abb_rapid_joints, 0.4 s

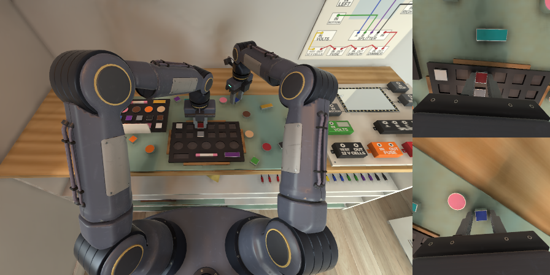R joints -7 59 4 52 -24 74 -22, 638 -146 26, 0 0 -100, 62 -78 0, 38. L joints -29 46 -5 86 -18 58 36, 489 16 31, 0 0 -100, 0 -100 0, 25. Torso joints 409. Base. Head -1 56. Camera 44 -1 610, 55 -1 -83, -1 -100 0
T_ROB_R: MoveAbsJ [-6.8,58.8,3.6,51.6,-24.0,74.2,-22.3], vmax, fine, tool0;
T_ROB_R: g_MoveTo 38.0;
T_ROB_L: MoveAbsJ [-29.1,45.9,-4.8,86.4,-17.5,57.8,36.0], vmax, fine, tool0;
T_ROB_L: g_MoveTo 25.0;
Set_torso [409.0];
Set_base [0.0,0.0,0.0];
Set_head [-0.8,56.5];

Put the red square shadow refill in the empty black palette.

T_ROB_R: MoveAbsJ [-6.9,58.9,3.6,51.5,-24.0,74.3,-22.2], vmax, fine, tool0;
T_ROB_R: g_MoveTo 18.0;
T_ROB_L: MoveAbsJ [-29.0,45.9,-4.8,86.5,-17.5,57.7,36.0], vmax, fine, tool0;
T_ROB_L: g_MoveTo 40.0;
Set_base [0.1,0.0,0.0];
